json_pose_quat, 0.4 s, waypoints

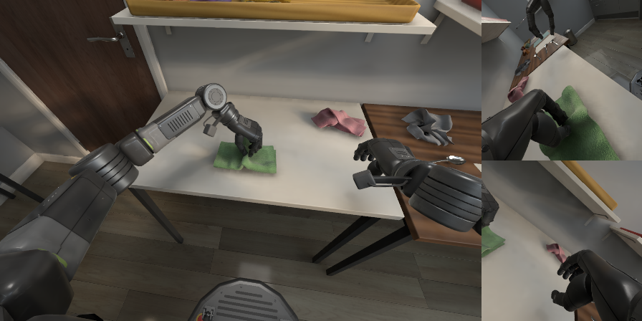R 452 -241 141, 34 1 -94, 94 -1 34, 30, tips 15 24 124, 21 69 125, 4 69 125, -12 70 121, -28 72 110. L 546 48 41, 0 -3 -100, 1 100 -3, 4, tips 17 -32 124, 21 -50 125, 5 -51 126, -12 -47 122, -28 -49 109. Base. Head 8 46. Camera 119 10 535, 62 10 -78, 14 -99 -1
{"right": {"position": [0.452, -0.241, 0.141], "rotation": [0.120, 0.698, 0.695, 0.125], "gripper": 0.030, "thumb": [0.015, 0.024, 0.124], "index": [0.021, 0.069, 0.125], "middle": [0.004, 0.069, 0.125], "ring": [-0.012, 0.070, 0.121], "little": [-0.028, 0.072, 0.110]}, "left": {"position": [0.546, 0.048, 0.041], "rotation": [0.001, -0.004, -1.000, 0.016], "gripper": 0.004, "thumb": [0.017, -0.032, 0.124], "index": [0.021, -0.050, 0.125], "middle": [0.005, -0.051, 0.126], "ring": [-0.012, -0.047, 0.122], "little": [-0.028, -0.049, 0.109]}, "base": [0.000, 0.000, 0.000], "head": [0.141, 0.802]}

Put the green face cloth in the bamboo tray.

{"right": {"position": [0.451, -0.241, 0.141], "gripper": 0.031, "index": [0.021, 0.070, 0.125], "little": [-0.027, 0.072, 0.109]}, "left": {"position": [0.544, 0.049, 0.081], "rotation": [0.001, -0.001, -1.000, 0.016], "gripper": 0.000, "thumb": [0.019, -0.062, 0.112], "index": [0.019, -0.032, 0.117], "middle": [0.005, -0.042, 0.121], "ring": [-0.012, -0.048, 0.122]}, "head": [0.143, 0.802]}
